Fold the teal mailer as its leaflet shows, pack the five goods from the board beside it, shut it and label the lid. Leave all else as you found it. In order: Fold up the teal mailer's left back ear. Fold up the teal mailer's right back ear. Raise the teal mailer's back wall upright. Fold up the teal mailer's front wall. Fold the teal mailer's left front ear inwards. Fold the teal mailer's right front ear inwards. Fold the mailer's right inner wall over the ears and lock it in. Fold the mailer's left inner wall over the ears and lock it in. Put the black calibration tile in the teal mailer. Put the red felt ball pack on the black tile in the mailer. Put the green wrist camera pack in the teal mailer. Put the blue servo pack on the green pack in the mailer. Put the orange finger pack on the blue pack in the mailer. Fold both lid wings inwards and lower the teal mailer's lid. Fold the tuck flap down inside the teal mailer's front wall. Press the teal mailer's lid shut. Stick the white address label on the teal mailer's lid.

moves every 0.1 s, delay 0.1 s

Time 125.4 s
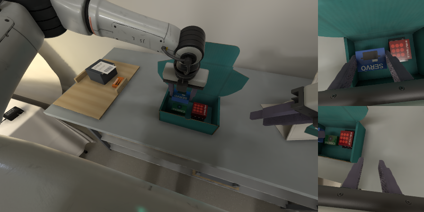C552 R580579298481590539592531474039e634524209 L525592334510594532595500469069e445511315 E517552

hold
hold
L500505500
L500512500
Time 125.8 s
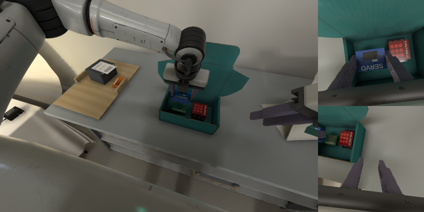C552 R580579298481590538592531474039e634524209 L525592335511594533595500469069e445510315 E517552

L500521500
L500527500
L500528500
L500525500
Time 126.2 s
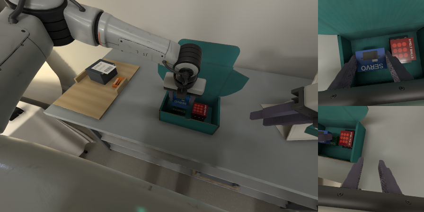C552 R580579298481590538592531474039e634524208 L525602334511594533595500469069e446515316 E517552

L500518499
L500511499500500500510
hold
hold
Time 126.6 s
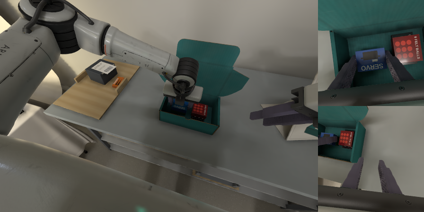C552 R580579298481590539592531474039e634524208 L525609334511594533595500469069e448520317 E517552

hold
hold
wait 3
L499493500
L499483500
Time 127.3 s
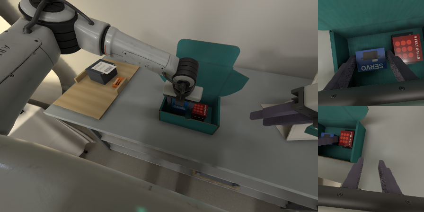C552 R580579298481590539592531474039e634524209 L525609334511594533595500469079e448520317 E517552

L499468499
L496458498e490477496
L484462500500496500500e483476495
L471473504499492500500
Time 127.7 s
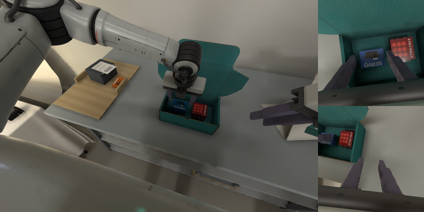C552 R580579298481590538592531474039e634524209 L524596334511594533595500469079e445513316 E517552

L458486507499488499500
L449494509499485499500
L446497510499484500500
L447498511499484500500
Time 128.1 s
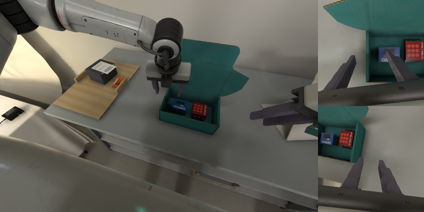C552 R580579298481590539592531474039e634524208 L507588337507594533599498485079e429508314 E517552

L450499513499484500500e463500489
L455499515499484499506e469501489
L460499518499483499500e477503491
L463500520499480500510e482503493
